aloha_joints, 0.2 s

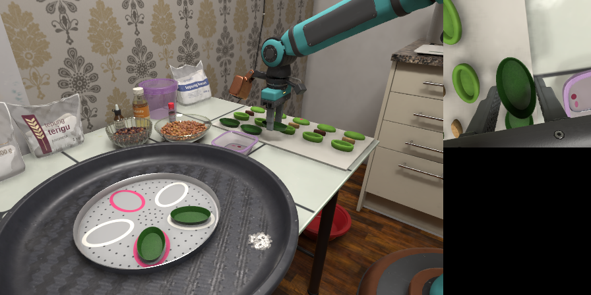R joints 16 5 112 0 62 -10, 642 -170 67, 0 0 -100, 11 99 0, 45. Camera 343 678 449, 45 -76 -46, -87 -50 -2
[0.285, 0.082, 1.963, 0.003, 1.090, -0.173, 0.41]

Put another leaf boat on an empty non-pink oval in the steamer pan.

[0.195, 0.067, 1.930, 0.004, 1.140, -0.196, 0.40]
